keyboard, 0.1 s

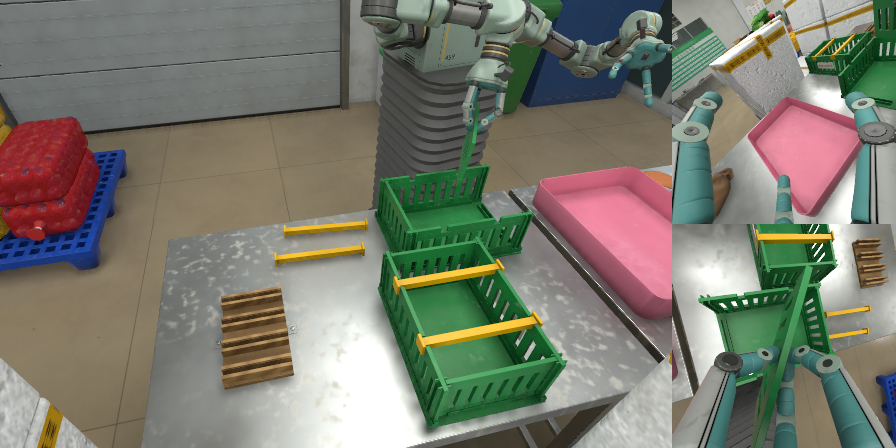R 326 465 872, -23 88 -43, -88 0 47, 1, tips 0 -13 145, 6 3 145, -3 5 142. L 818 419 1039, -31 29 -91, -95 -2 32, 142, tips 0 82 147, 71 -41 147, -71 -41 147. Base. Camera 776, 0 67 75, 100 1 0

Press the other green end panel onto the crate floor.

R> d18 s2 q6 z37 middle 0 1 1
